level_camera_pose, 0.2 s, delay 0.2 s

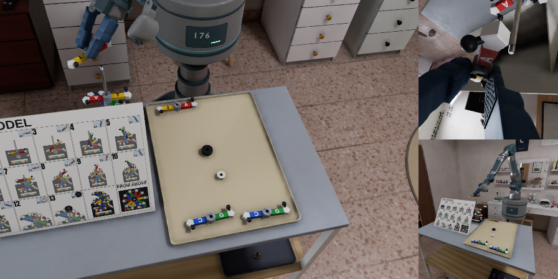R -239 670 741, -47 69 -55, 76 0 -65, 22. Base. Camera 962, 6 80 59, 100 -8 0
R440667435453569445576500435022 B500500500

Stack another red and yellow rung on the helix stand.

R446669432453569445576500435000
